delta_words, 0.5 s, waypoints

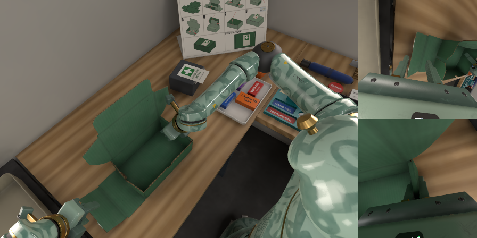R -54 693 434, -39 85 35, 66 0 75, 9. L -266 653 135, 17 88 45, 59 -46 67, 44. Base. Camera 724, -2 82 57, 100 2 0

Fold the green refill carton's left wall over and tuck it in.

R left 1 down 4 away 1 tipaway 1 tipleft 2 close 9 L right 5 down 25 away 8 B500500500
